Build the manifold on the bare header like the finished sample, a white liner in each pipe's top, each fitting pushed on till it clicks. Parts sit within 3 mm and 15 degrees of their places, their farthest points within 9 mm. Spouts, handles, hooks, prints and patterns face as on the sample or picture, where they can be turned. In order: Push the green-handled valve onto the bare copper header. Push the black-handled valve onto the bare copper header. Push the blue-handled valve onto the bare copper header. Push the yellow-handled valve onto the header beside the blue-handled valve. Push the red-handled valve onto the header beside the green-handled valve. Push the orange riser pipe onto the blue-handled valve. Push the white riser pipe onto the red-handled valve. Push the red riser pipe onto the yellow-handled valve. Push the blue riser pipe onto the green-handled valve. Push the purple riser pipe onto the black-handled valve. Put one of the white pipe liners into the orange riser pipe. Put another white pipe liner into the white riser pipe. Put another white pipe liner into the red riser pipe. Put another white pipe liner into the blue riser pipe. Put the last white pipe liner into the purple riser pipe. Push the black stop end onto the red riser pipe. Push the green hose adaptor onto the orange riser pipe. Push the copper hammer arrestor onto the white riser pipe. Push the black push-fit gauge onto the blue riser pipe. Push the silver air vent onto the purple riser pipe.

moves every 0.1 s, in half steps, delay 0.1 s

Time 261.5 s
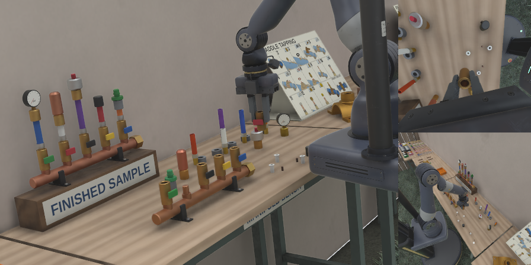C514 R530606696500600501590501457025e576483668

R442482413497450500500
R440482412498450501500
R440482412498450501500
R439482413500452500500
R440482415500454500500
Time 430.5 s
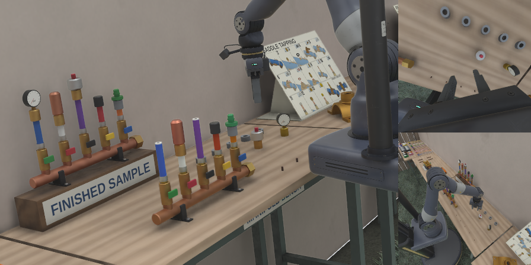C514 R534599732500600499501501600042e576487681

R549522597503484500500
R549522594501486502500
R548522593500486500500
R548526593502486499500
R547530588502490499500
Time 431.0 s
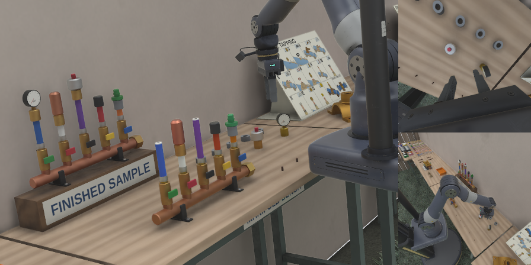C514 R548605758500600499486501599042e577494698

R540538573503492500500
R529542554501492502500
R516536529
R507526512502498499500
R501512502
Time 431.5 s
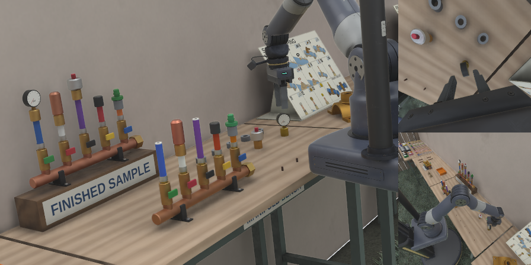C514 R556615774499600499480500598042e579505712

hold
hold
hold
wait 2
R500508500500502500500
R499520498501504502500
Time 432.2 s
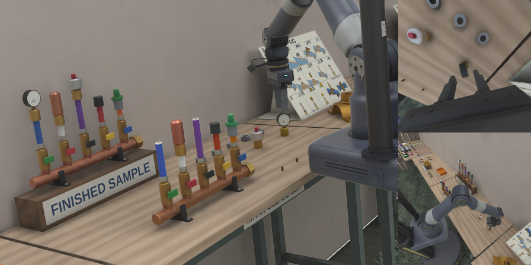C514 R556617774500600500480500598042e579505712

R499534498501504502500
R502546499
R502552499
R502548499
R500534497
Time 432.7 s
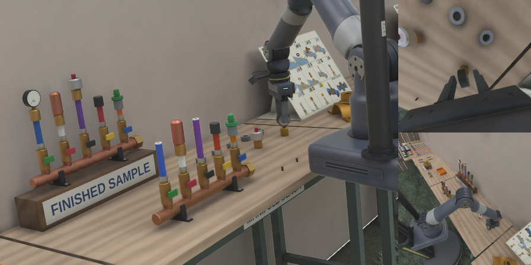C514 R555628774500600500482500598042e577510717

R502516499
R502504499
R502500499
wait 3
R502498499500500500460
R502498499500500500460
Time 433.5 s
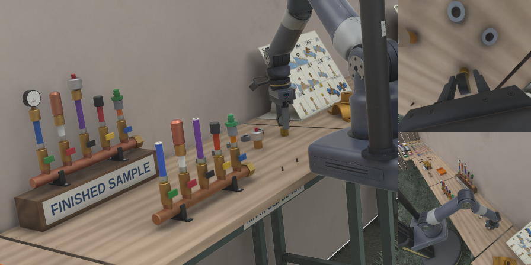C514 R555632774500600501482499598042e576513719

R502498499500500500460
R502498499500500500468
hold
hold
hold
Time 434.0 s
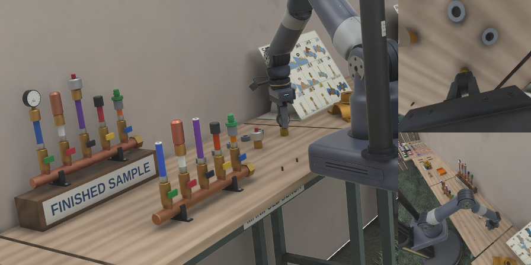C514 R555632774500600500482500598016e576513719

hold
R499486498
R499462496
R492438481500496500500
R479426455500494500500
R465426436500494500500
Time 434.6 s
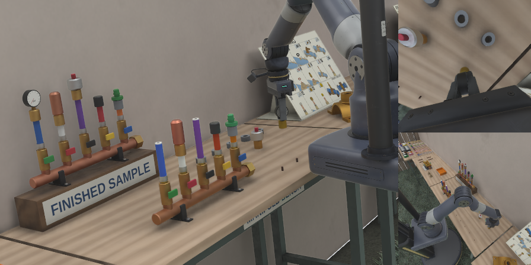C514 R554622771500600501480499598015e577509715

R458440421500492500500
R454452413500492500500
R453458409499490498500
R452462407497490500500
R452464404498490501500
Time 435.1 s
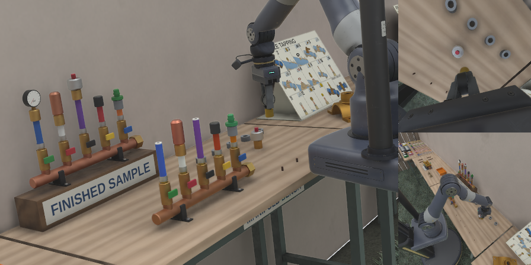C514 R541608749500600501472499596015e575495696

R454464406498488501500
R453466409500488500500
R452466407500488500500
R452464407498488501500
R451464406498488501500
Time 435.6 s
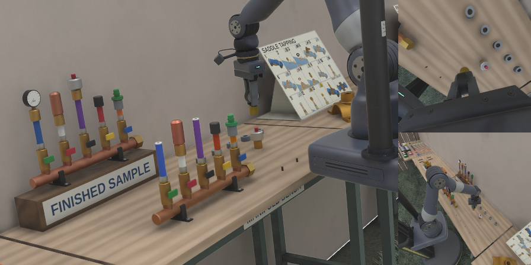C514 R528599723500600501462499592015e574487679

R452464407497488500500
R452464407497486500500
R452464407500486500500
R452466407500488500500
R451466409498488501500
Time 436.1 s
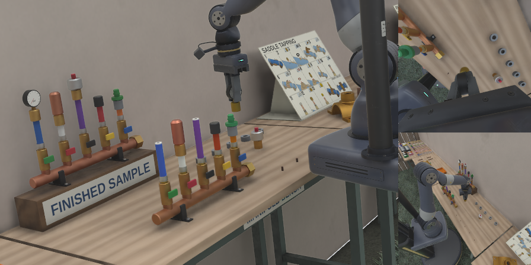C514 R514589697500600501451499587015e575483666

R452466410498486501500
R451464409498486501500
R452464407498486501500
R452464407500486500500
R452466410500488500500
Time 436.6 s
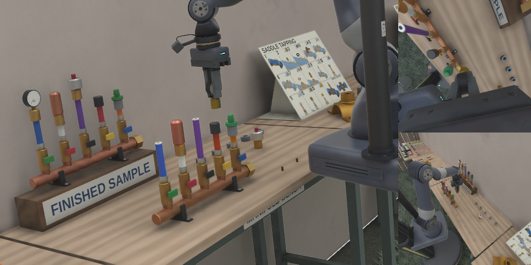C514 R500580672500600501440499580015e574482657

R451466406497488500500
R451466406497488500500
R452464407498488501500
R452466407498488501500
R453470409500488500500
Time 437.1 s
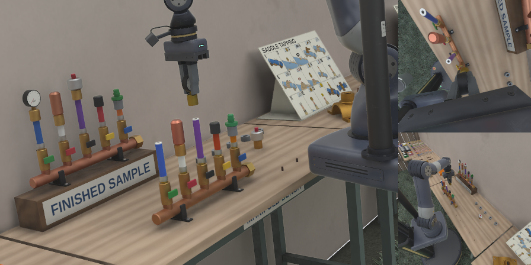C514 R486570646500600500431500573015e567485650

R451474406500490500500
R451478406498490501500
R452488407498490501500
R454502406498492501500
R459524415498494501500
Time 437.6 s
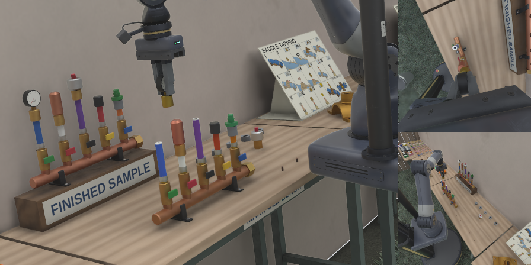C514 R472565620500600500424500565015e555492640

R470546442500494500500
R482550466
R493542485498498501500
R500526497498498501500
R501510502
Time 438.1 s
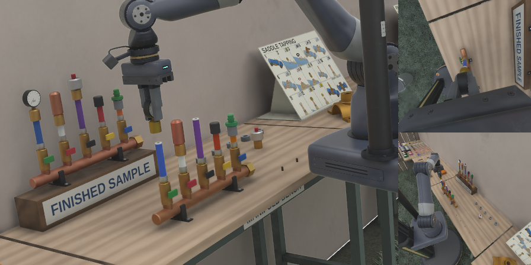C514 R466576607500600500422500562015e545501632

hold
hold
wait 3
R504506502
R505514503
R504518505
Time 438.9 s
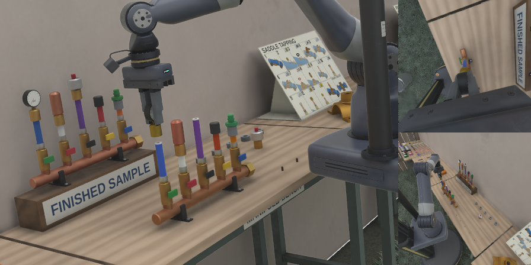C514 R466578608500600500422500562015e544501632

R503516503
R501514502
R503510500
R503512500
R501514502
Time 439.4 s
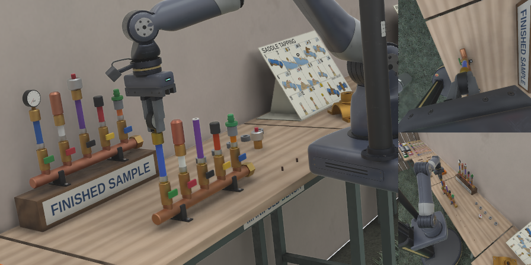C514 R466583608500600500422500562015e544502632

R501516502
R503516503
R503514500
R501510502
R501508502
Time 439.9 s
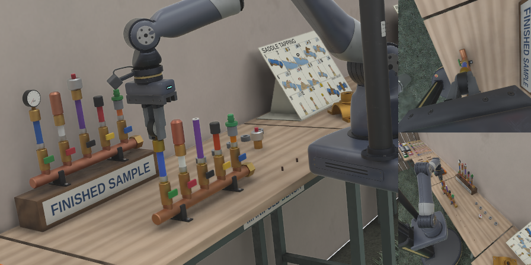C514 R466587608500600500422500562015e543502632

R501514502
R503518500
R503522500
R501526502
R501530502
R503534503
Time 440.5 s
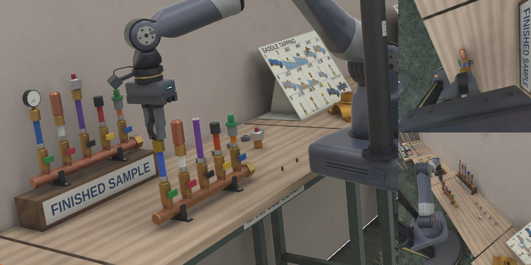C514 R466587608500600500422500562015e543503632

R504538502
R501542502
R501546502
R503550503
R503548503502500499500
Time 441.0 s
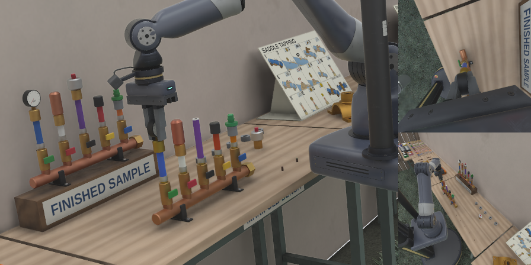C514 R466587608499600499422500562016e542503632

R503528503
R503508503
R503502503
hold
hold
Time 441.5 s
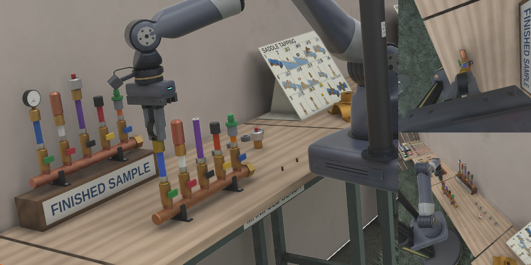C514 R466587608499600499422500562015e543503632

R503498503500500500500
hold
hold
hold
R503498500500500500540
R503498500500500500540
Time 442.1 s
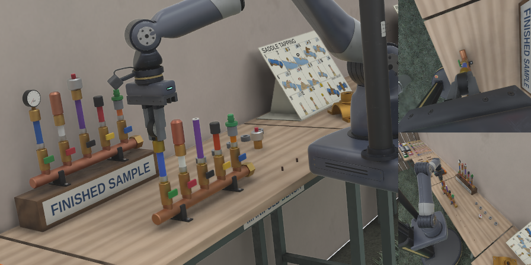C514 R466587608499600499422500562016e543502632

R501498502500500500540
R501500502
hold
hold
hold
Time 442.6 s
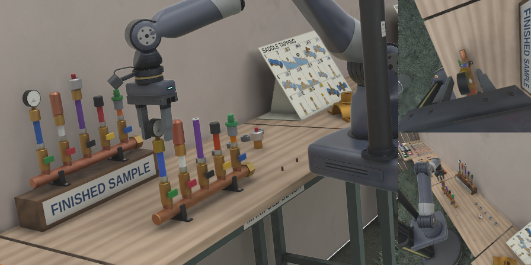C514 R466587608499600499422500562059e543502632

hold
R503498500
R503482500502500499500
R501460502
R503436503
R505422509500502500500
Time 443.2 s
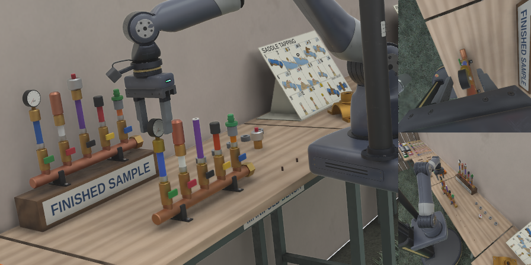C514 R466582608500600500422500562060e544502632

R515434531500508500500
R527466558500512500500
R538492580500518500500
R542512589502522499500
R545522595502524499500
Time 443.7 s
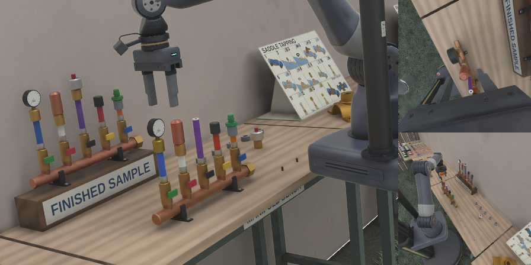C514 R473571622500600500429500571060e552494639

R545524595500526500500
R546524597500528500500
R548526596500530500500
R546526597500532500500
R546526597503534500500
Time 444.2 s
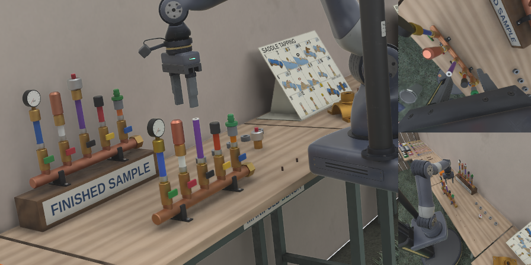C514 R485579648500600499450500587060e562487649

R543524594503534500500
R545524592500534500500
R545524592500536500500
R545526595502536499500
R545526595502536499500
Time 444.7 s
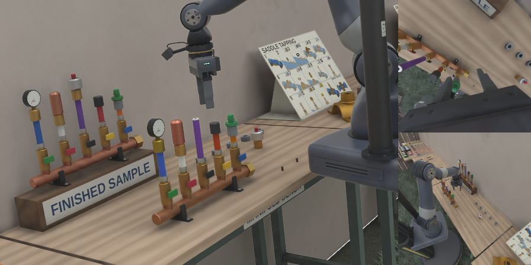C514 R497586674499600500482500598060e568485658

R546526594500536500500
R544524591500534500500
R545526595502534499500
R545526595503534500500
R546526594501534502500
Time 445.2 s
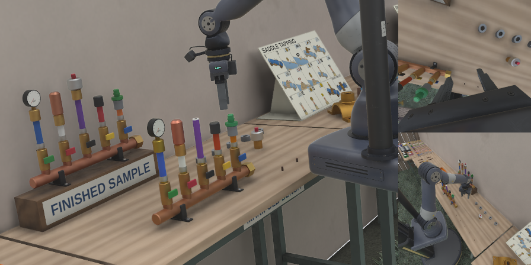C514 R509593700500600500515500599060e569485667

R545524592500534500500
R545526595502532499500
R545528595502530499500
R545530592500528500500
R541534588501526502500
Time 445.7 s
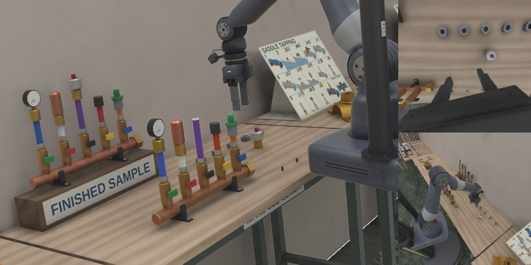C514 R521601726500600500545500589060e569489680

R540540586503524500500
R536550572502518499500
R529556557502516499500
R517548533502512499500
R507536515501506502500
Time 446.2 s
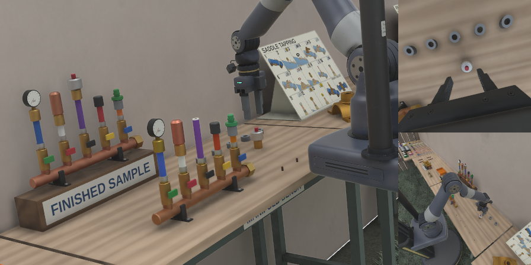C514 R530614746500600500561500579060e568497696

R503520503501502502500
hold
hold
hold
hold
R503512497
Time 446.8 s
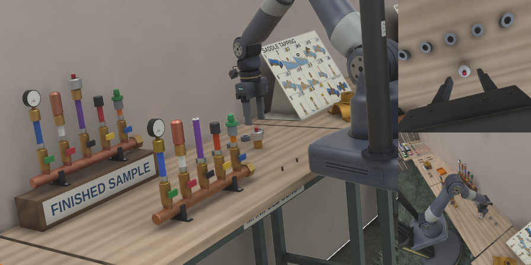C514 R531618747500600501562500578060e566500699

R503524497
R502534499
R502538499
R502540499
R502536499
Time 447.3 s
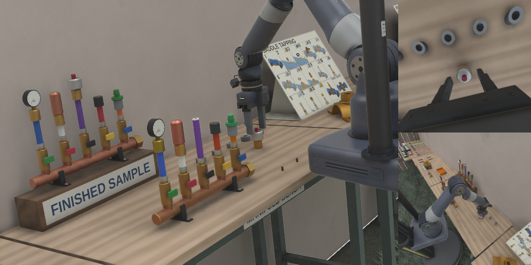C514 R531626746500600500562500578060e564503702

R502526499
R500514500
hold
R502500499
hold
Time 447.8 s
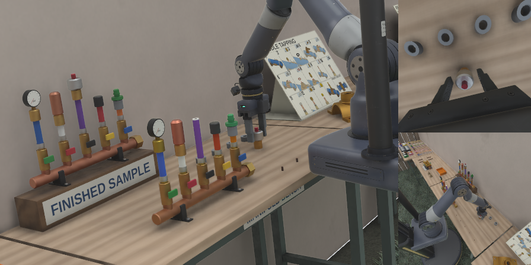C514 R531631746500600501562500578060e562507704

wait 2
R502500499500500500460
R502500499500500500460
R502498499500500500460
R502498499500500500460
R502498499500500500463
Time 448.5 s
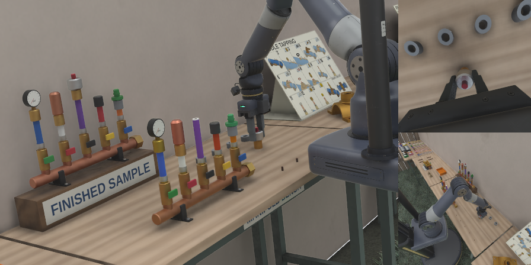C514 R531631746500600500562500578037e562507704

hold
R502486499
R500464497
R495442481
R484428456
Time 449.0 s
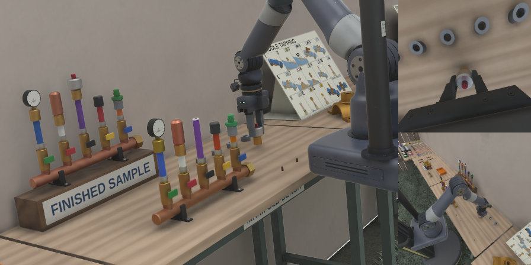C514 R531626746500600500562500578036e563505703

R475426435
R471434420
R470442413
R469446412
R467448413
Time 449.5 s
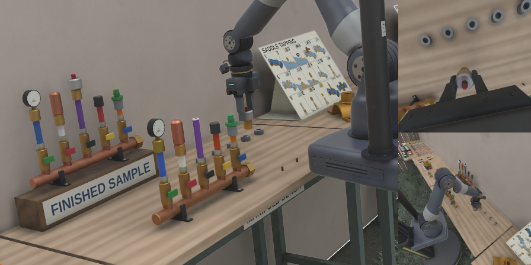C514 R523609726500600501562499578036e566493686

R469448415
R469446412
R469446412
R467448413
R467448413
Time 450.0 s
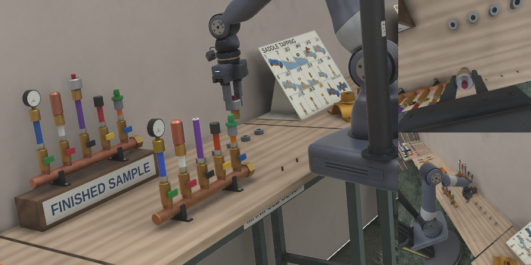C514 R514595702500600501562499578036e571485670

R467446413
R469448415
R467448413
R469448415
R467448413
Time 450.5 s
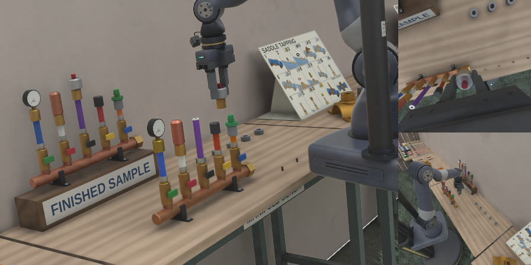C514 R504581678500600501562499578036e575482659

R467448413
R467448413
R467452413
R466460411
R466468409
